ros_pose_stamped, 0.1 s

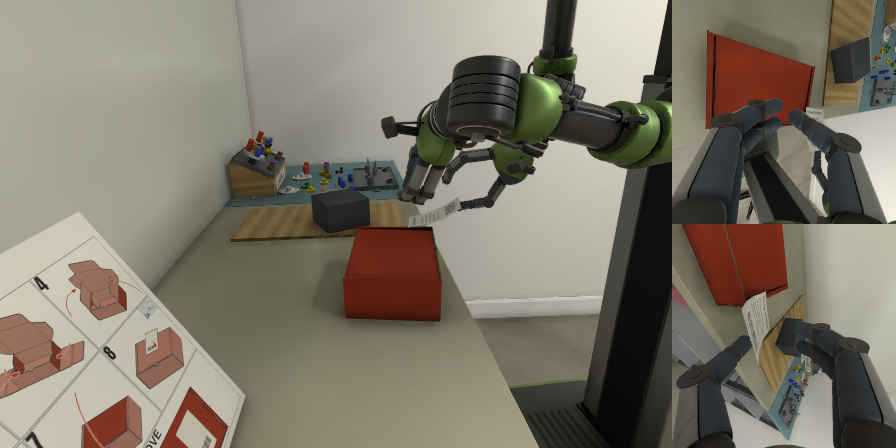R 377 -37 157, 86 -26 -44, 42 -13 90, 47, tips 0 -44 145, 12 20 147, -12 20 147. L 509 111 203, 22 -51 -83, -17 -86 48, 6, tips 0 14 145, 12 -10 146, -12 -10 146. Base. Camera 680 761 399, -7 -93 -35, -99 9 -6
right_pose: {position: {x: 0.3772, y: -0.0375, z: 0.1568}, orientation: {x: 0.680, y: 0.505, z: 0.318, w: 0.425}}
right_gripper: {position: 0.0472}
right_thumb: {thumb_x: 0.0000, thumb_y: -0.0444, thumb_z: 0.1454}
right_index: {index_x: 0.0115, index_y: 0.0196, index_z: 0.1469}
right_middle: {middle_x: -0.0115, middle_y: 0.0202, middle_z: 0.1469}
left_pose: {position: {x: 0.5088, y: 0.1113, z: 0.2028}, orientation: {x: 0.955, y: -0.054, z: 0.131, w: 0.260}}
left_gripper: {position: 0.0064}
left_thumb: {thumb_x: 0.0000, thumb_y: 0.0136, thumb_z: 0.1454}
left_index: {index_x: 0.0115, index_y: -0.0100, index_z: 0.1464}
left_middle: {middle_x: -0.0115, middle_y: -0.0099, middle_z: 0.1463}
base: {forward: 0.0000, left: 0.0000, turn_left: 0.000}

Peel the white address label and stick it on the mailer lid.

right_pose: {position: {x: 0.3752, y: -0.0369, z: 0.1522}, orientation: {x: 0.680, y: 0.505, z: 0.318, w: 0.425}}
right_gripper: {position: 0.0422}
right_thumb: {thumb_x: 0.0000, thumb_y: -0.0447, thumb_z: 0.1454}
right_index: {index_x: 0.0115, index_y: 0.0136, index_z: 0.1469}
right_middle: {middle_x: -0.0115, middle_y: 0.0143, middle_z: 0.1469}
left_gripper: {position: 0.0001}
left_thumb: {thumb_x: 0.0000, thumb_y: 0.0086, thumb_z: 0.1454}
left_index: {index_x: 0.0115, index_y: -0.0050, index_z: 0.1465}
left_middle: {middle_x: -0.0115, middle_y: -0.0052, middle_z: 0.1467}
base: {forward: -0.0001, left: -0.0001, turn_left: 0.000}
